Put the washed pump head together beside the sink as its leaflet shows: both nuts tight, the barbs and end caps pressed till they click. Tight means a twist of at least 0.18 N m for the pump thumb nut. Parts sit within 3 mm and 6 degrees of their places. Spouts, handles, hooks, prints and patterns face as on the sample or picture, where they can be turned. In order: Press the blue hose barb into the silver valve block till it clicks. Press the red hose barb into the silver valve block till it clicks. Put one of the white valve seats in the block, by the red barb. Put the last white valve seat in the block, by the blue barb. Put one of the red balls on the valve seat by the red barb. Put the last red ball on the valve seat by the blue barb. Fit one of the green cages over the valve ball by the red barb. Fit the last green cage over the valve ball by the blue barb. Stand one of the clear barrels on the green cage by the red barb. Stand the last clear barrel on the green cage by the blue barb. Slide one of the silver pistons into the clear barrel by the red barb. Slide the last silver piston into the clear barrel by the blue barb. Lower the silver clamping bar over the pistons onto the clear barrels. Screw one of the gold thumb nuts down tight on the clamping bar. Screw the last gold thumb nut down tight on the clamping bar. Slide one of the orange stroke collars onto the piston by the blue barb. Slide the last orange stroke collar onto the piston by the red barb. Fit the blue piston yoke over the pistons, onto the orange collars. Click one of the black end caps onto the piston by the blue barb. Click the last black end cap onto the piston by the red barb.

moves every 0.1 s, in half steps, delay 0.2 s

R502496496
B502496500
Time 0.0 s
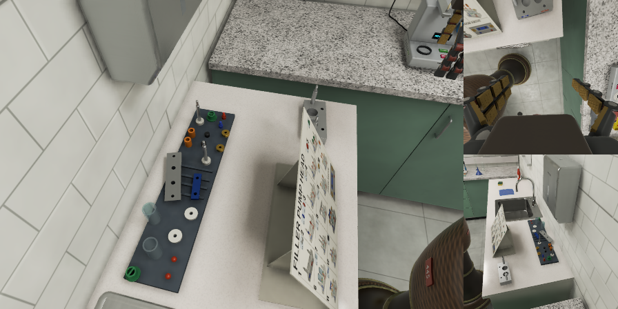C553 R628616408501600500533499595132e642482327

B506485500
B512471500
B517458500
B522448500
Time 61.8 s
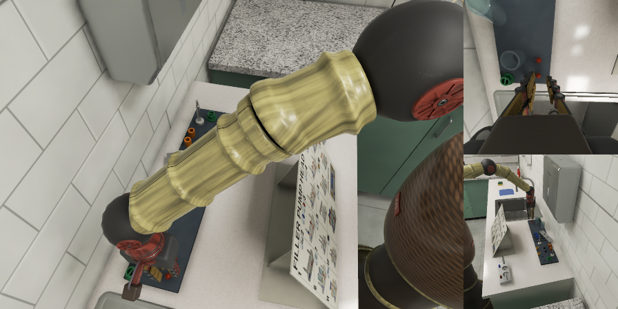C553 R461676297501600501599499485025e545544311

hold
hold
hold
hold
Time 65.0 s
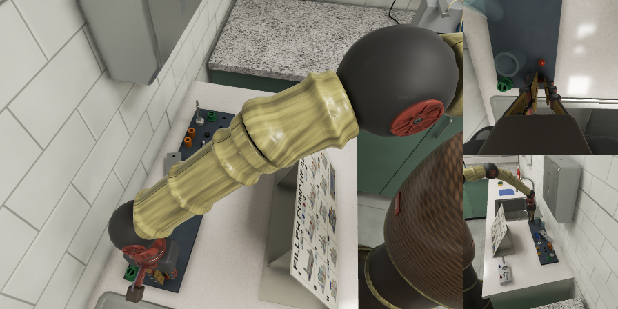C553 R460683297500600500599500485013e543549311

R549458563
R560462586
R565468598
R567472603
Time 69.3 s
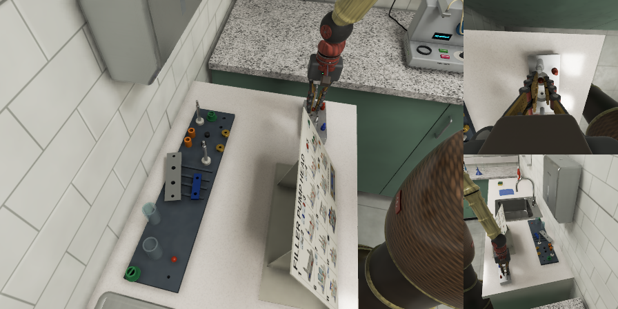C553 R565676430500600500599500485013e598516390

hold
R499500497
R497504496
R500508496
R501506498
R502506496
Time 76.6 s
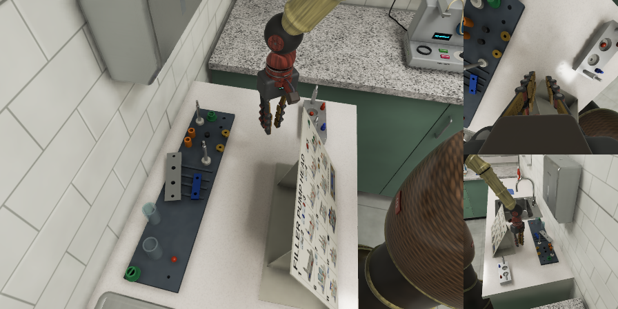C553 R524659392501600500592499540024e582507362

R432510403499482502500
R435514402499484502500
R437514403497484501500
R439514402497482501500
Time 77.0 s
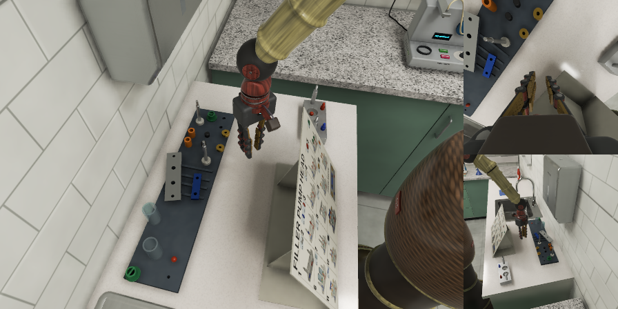C553 R508661370500600501585499552024e571511349

R438514404499482502500
R439516402499482502500
R439514402497484501500
R439514402497484501500
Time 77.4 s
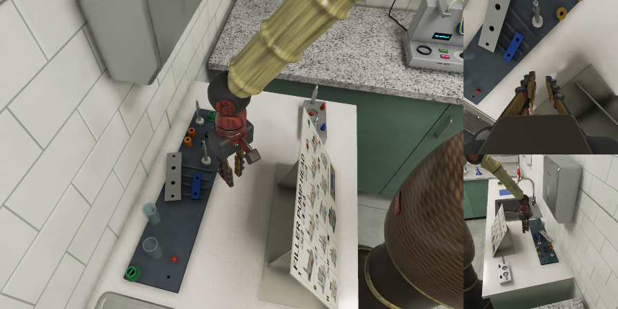C553 R497664353501600501579499561024e565515341

R439514402499484502500
R441516403499482502500
R438516404498482504500
R440518410497484501500
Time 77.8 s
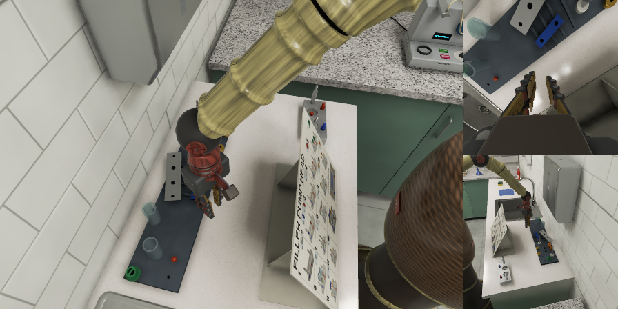C553 R484668333501600501572499569024e557523330

R441518417499488502500
R448518434499492502500
R457518452
R472516475
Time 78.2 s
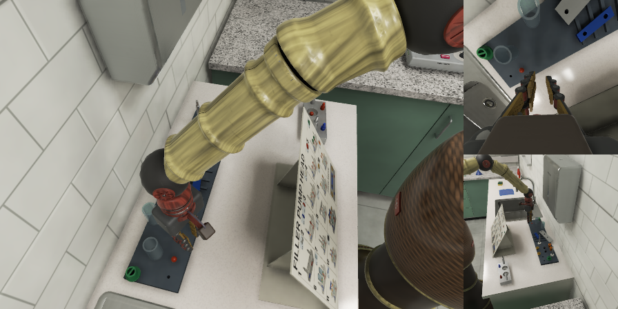C553 R472672314501600501564499577024e550533320

R485514490
R496508498
hold
hold
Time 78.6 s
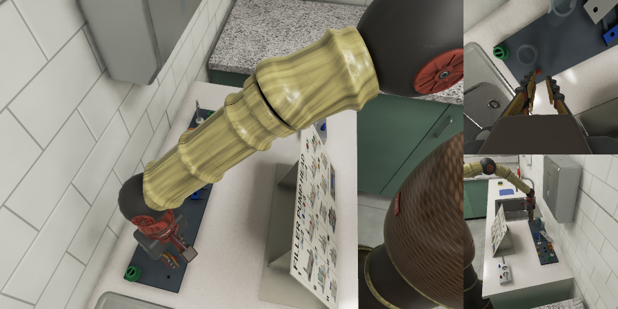C553 R465677307501600501563499578024e547540316

hold
hold
hold
R504496504
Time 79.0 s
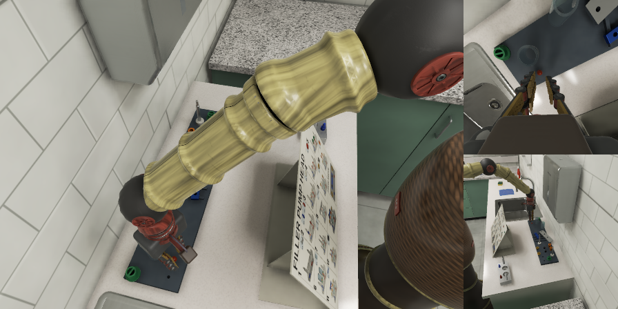C553 R464677306500600500563500578024e546541316

hold
R504496504
hold
hold
hold
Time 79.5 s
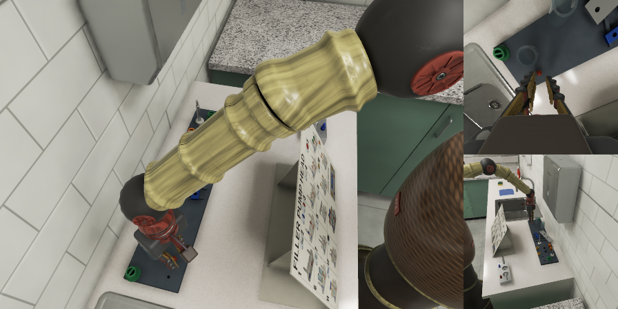C553 R465677307500600500563500578024e546541316

R498502504500496500500
R494510504500494500500
R491520504500492500500
R491524504499492502500
R496522504
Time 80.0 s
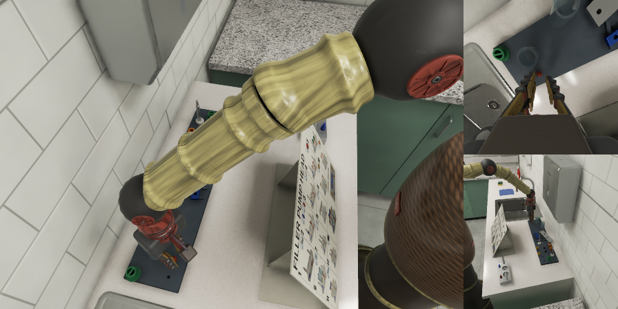C553 R464678307500600500561499579024e546542317

R501514503
hold
hold
hold
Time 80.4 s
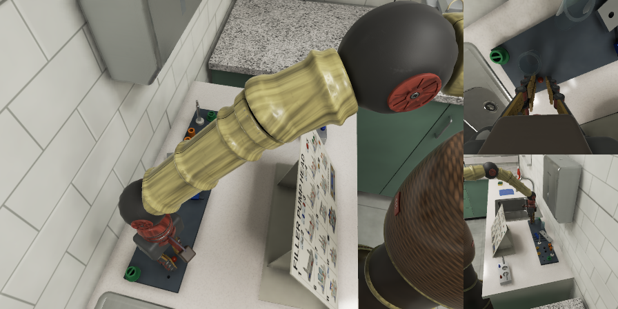C553 R462684308500600500558500581024e544547317

R502496501500500500486
hold
hold
hold
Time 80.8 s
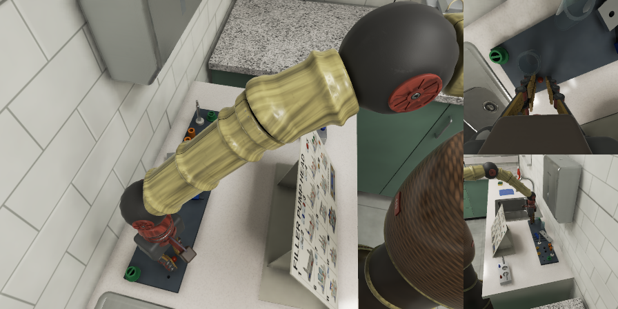C553 R462684308500600500558500581024e544547317

hold
hold
hold
hold
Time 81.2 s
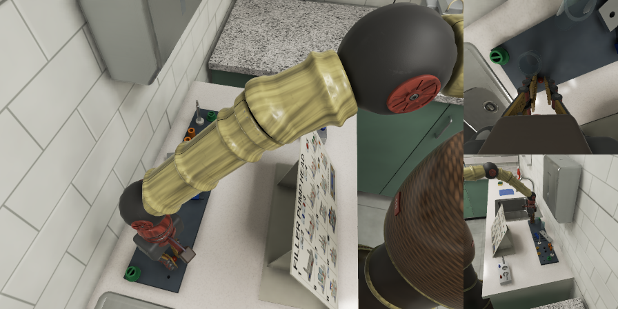C553 R462684308500600500558500581014e544547317

hold
R504496502
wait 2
R507482504
R513468509
R531458531500502500500
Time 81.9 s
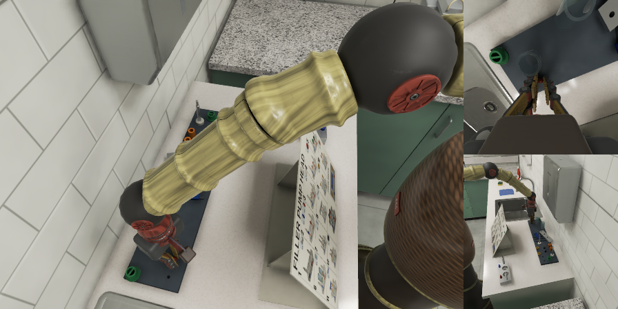C553 R462684308500600500558500581012e544547317

R552462557500508500500
R564466581500516500500
R566468591500520500500
R568472597498524499500
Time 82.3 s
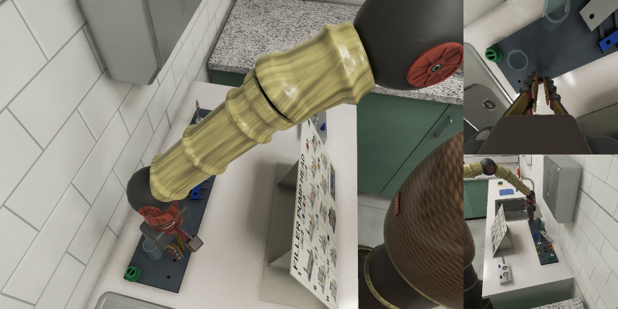C553 R467678313500600500560500580012e548538320

R567474598501524498500
R565474598501524498500
R565474598501524498500
R567474599501526498500
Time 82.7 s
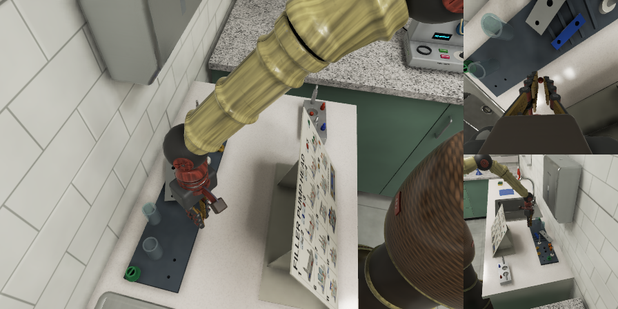C553 R480672332499600499572501570012e555527331

R569476599501524498500
R569476599501524498500
R567476599501524498500
R568476597501526498500
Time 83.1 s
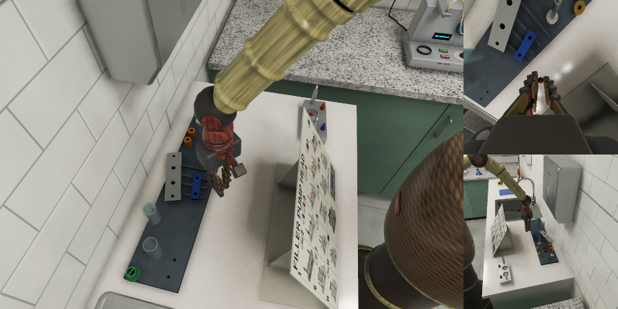C553 R493668352500600499582501557012e562519341

R568476597501524498500
R570478596502524501500
R573478595502524501500
R577480592501526498500
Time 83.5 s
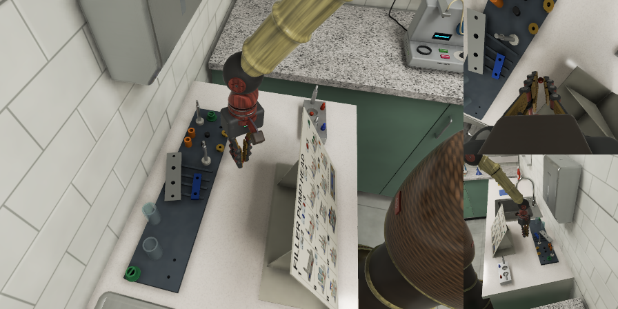C553 R508663374500600499592501540012e573512354

R579480591501524498500
R584484587501524498500
R588486582501524498500
R591492577501526498500
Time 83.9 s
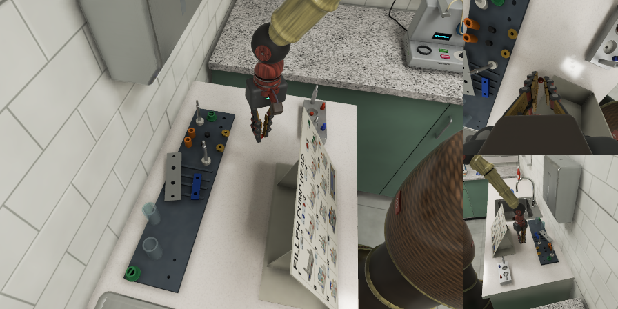C553 R521660390499600499597501525012e580508361

R593498574501524498500
R596512566503524499500
R596526559503524499500
R593542542501522498500
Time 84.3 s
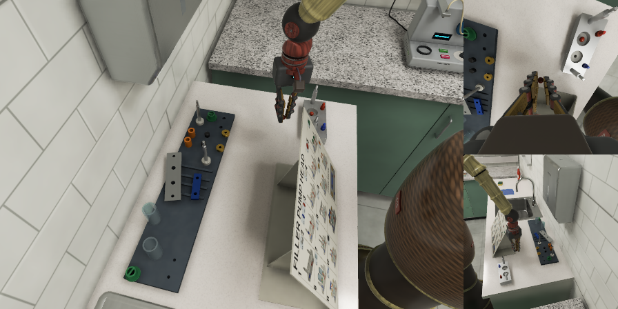C553 R538659407499600499600501509012e590505370

R584552529501520498500
R567558514
R548552506503506499500
R530538499
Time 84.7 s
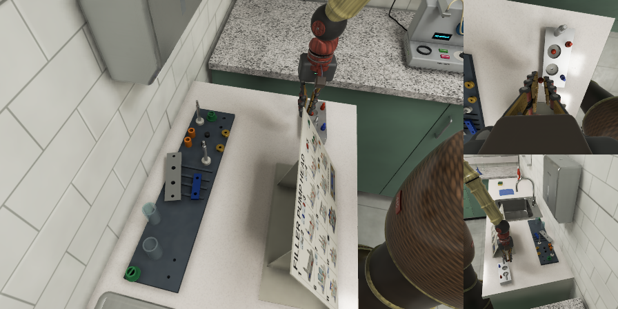C553 R557667416499600499600500493012e596508378

R515524496
R505510498
hold
hold
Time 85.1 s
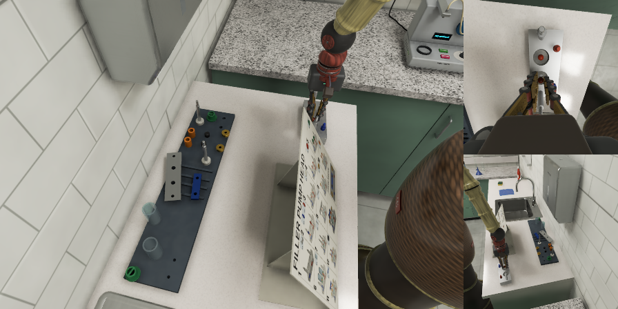C553 R563676418500600500600500490012e596513383

hold
hold
R500496496
R499496493
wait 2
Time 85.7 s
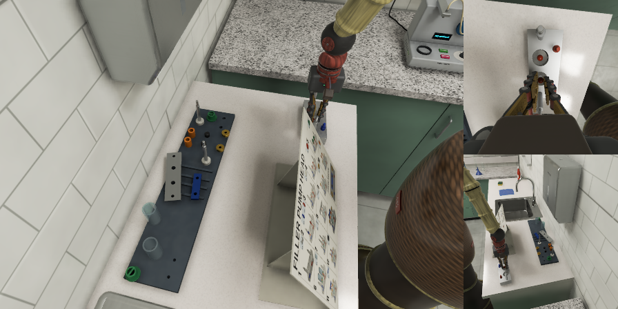C553 R564676417500600500600500491012e596513383

hold
R501498498
R501500498
R503504499
R503506499
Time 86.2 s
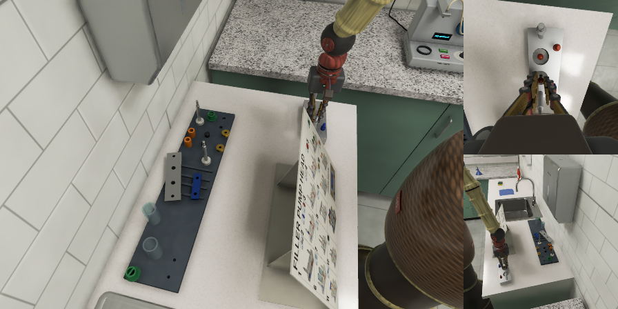C553 R564676417500600500600500491012e596513383

R503508499
R501506498
R502506496
hold
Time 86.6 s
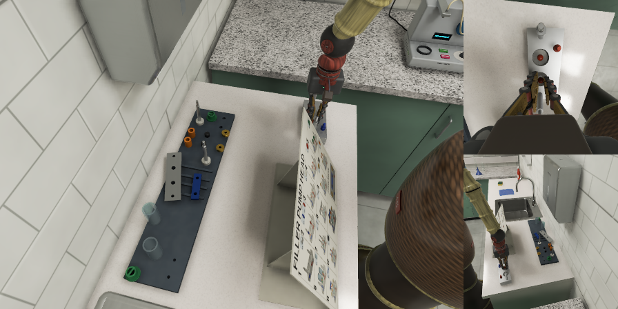C553 R564678417500600500600500491012e596515384

hold
hold
R501498498500500500504
hold
hold
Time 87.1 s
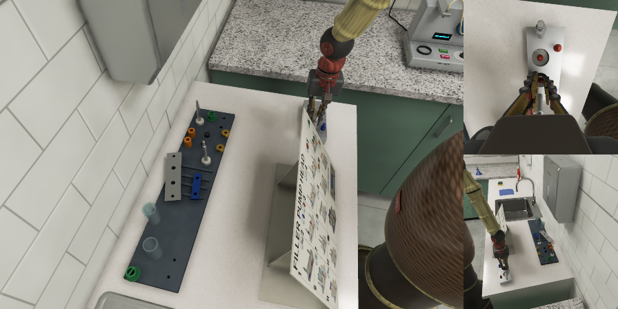C553 R564679417500600500600500491012e595515384

hold
hold
hold
hold
R499498497
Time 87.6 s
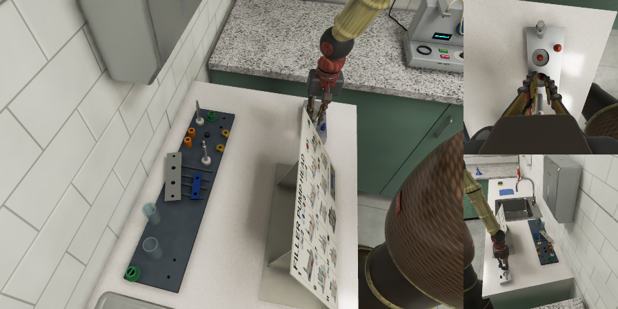C553 R564679417500600500600500491016e595515384

hold
R498498495
hold
R498498495
R498498495
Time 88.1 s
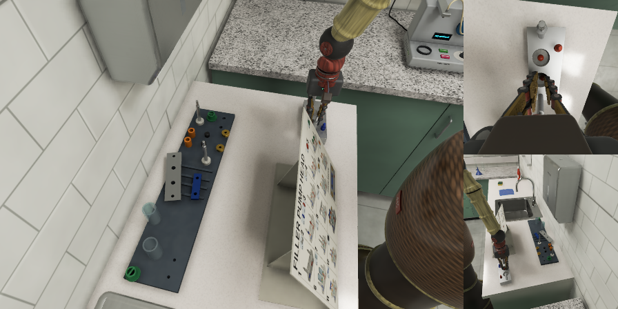C553 R563679417500600500600500490016e595515384

hold
hold
hold
hold
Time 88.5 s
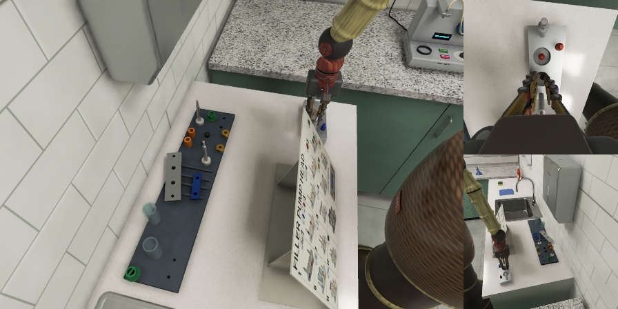C553 R563679417500600500600500491017e594515384

R497492501
R495488506
R492494507
R496502504
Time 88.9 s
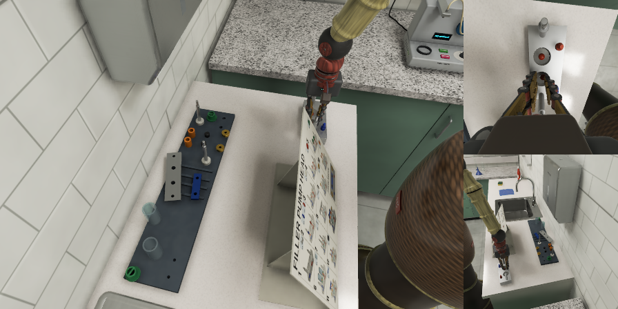C553 R563679417500600500600500491017e594515384

hold
hold
R500496496
hold
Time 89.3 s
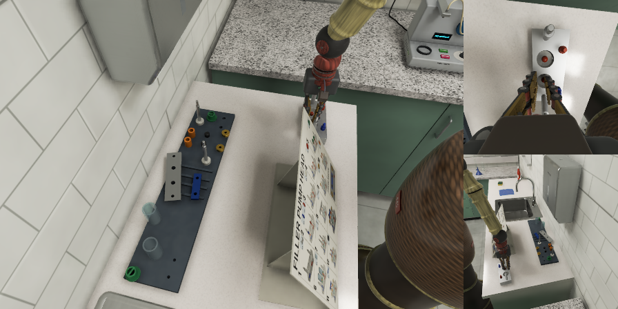C553 R561679418500600500600500491017e594516384

R498498495
hold
R497498496
R497496496
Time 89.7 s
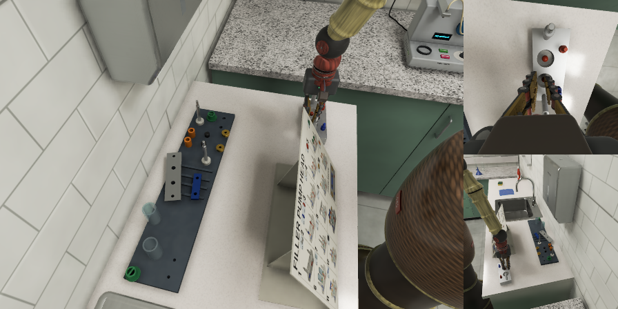C553 R561679418500600500600500491017e594516384

R498496495
hold
hold
R500496496
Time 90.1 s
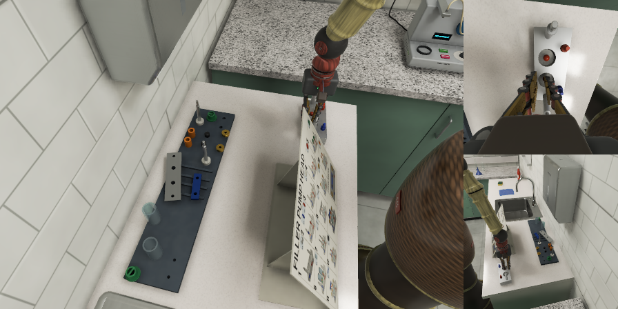C553 R560679418500600500600500491017e593516384

R499492497
R501488498500500500508
R504482497
R509478496
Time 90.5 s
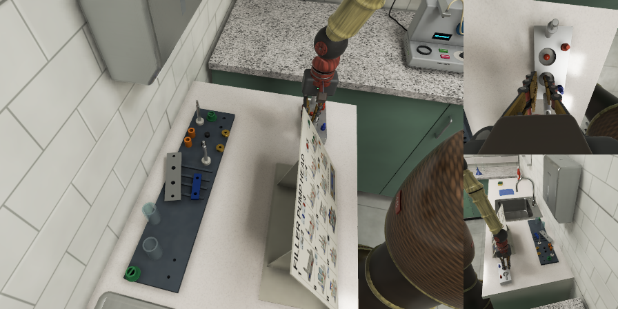C553 R560679417500600500600500491017e593516384

R513472496
R520472496
R517478497
R513488497
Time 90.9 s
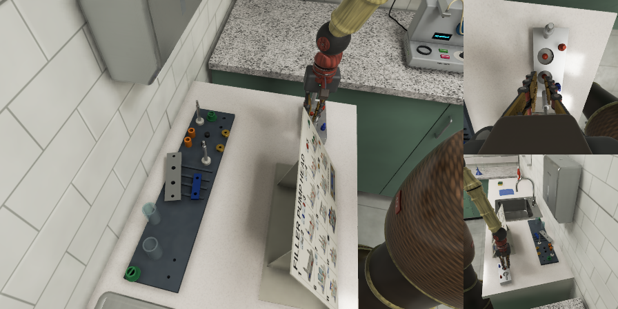C553 R561675417500600500600500491017e595513382

hold
hold
hold
hold
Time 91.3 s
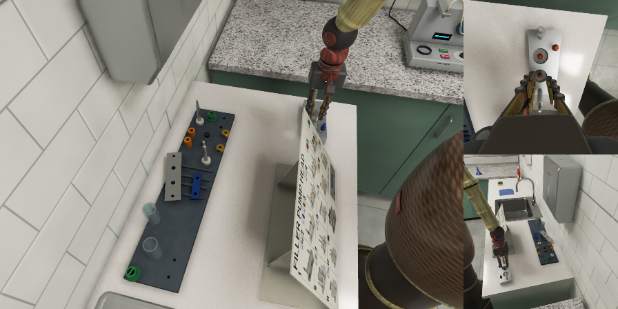C553 R564673417500600500600500491025e597511381

hold
R490488497500500500511
R474480498497500501500
R448466496497502501500
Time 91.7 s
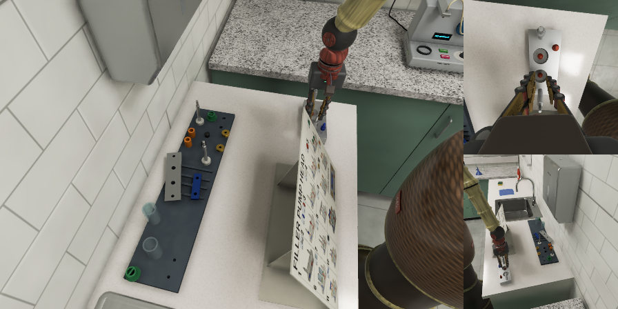C553 R564673417500600500600500491025e597511381

R428458491495504502500
R411452476493508501500
R404454459493510501500
R406460442493510501500
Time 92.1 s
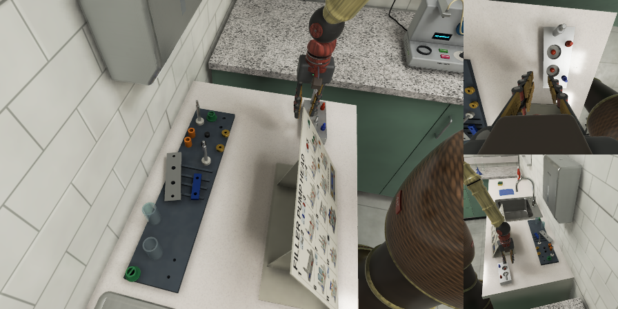C553 R552667416499600497599500489036e595509379

R408466434495512502500
R412476425496512503500
R413482423499512502500
R415486419499512502500
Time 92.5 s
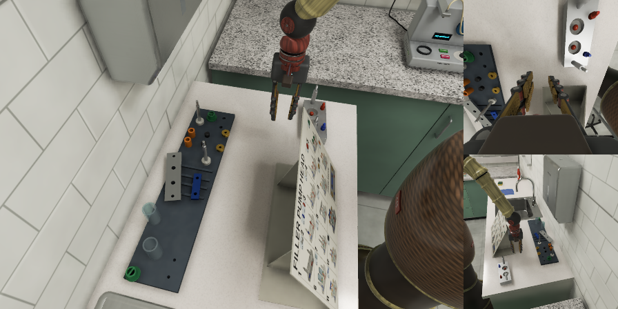C553 R533659405499600493598499481036e588508372

R416488418499512502500
R420492415499512502500
R420494415499512502500
R422496414499512502500
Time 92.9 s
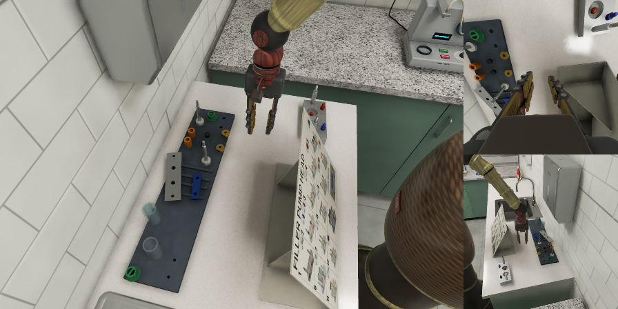C553 R516657389498600494596500473036e580508363

R421496416499510502500
R424498415499510502500
R422496414499512502500
R425498413499512502500
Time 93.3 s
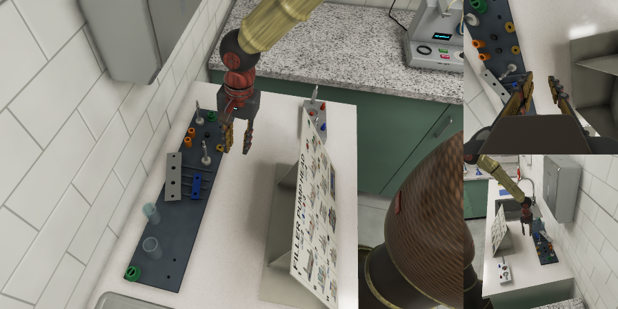C553 R499657371498600494594500465036e572511354

R424498415499512502500
R426498416497512501500
R424498415497512501500
R424498415499512502500
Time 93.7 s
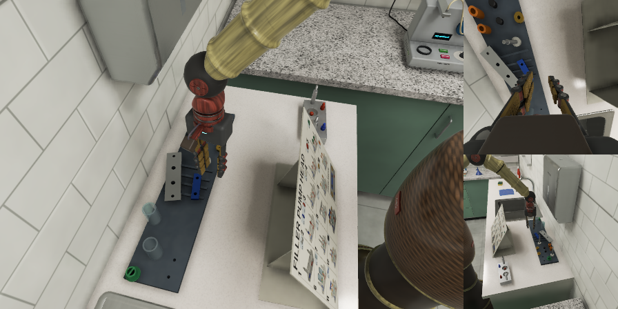C553 R484657354497600494591500458036e564516345

R427502414499512502500
R427500414499512502500
R428502412499510502500
R427504414499510502500
